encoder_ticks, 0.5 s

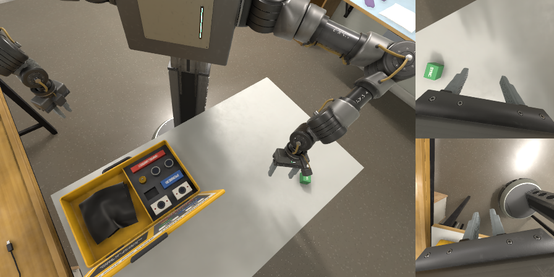R joints 96 71 -124 132 -67 -17 71, 319 -421 149, 0 0 -100, -97 25 0, 24. L joints 91 74 -124 119 -46 -26 -50, 408 461 119, 28 1 -96, 7 -100 2, 71. Torso joints 843. Camera 720 153 875, -48 0 -88, -15 98 9
3141,2861,640,3550,1287,1857,2858,24,3080,2894,635,3402,1521,1755,1478,71,843

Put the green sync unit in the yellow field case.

3141,2860,640,3550,1286,1858,2859,24,3068,3077,662,3253,1572,1925,1105,71,843
